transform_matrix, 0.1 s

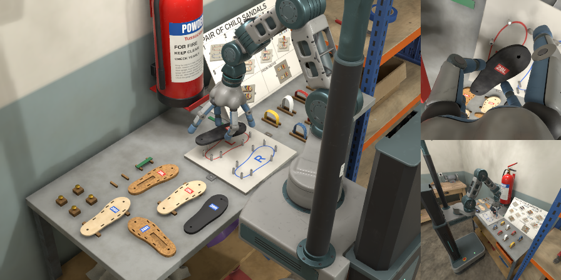R 474 -124 81, 6 16 -99, -90 43 1, 52, tips 0 -26 157, 103 0 153, 0 44 157, -102 0 154. Base. Camera -504 1022 1263, 52 -58 -63, -74 -67 0
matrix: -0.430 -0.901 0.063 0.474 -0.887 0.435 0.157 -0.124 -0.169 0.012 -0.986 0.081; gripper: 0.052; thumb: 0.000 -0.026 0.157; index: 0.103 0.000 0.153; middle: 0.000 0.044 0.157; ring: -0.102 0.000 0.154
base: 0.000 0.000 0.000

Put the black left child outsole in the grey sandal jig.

matrix: -0.194 -0.981 0.027 0.480 -0.965 0.195 0.175 -0.139 -0.177 0.007 -0.984 0.077; gripper: 0.037; thumb: 0.000 -0.022 0.155; index: 0.102 0.000 0.153; middle: 0.000 0.036 0.155
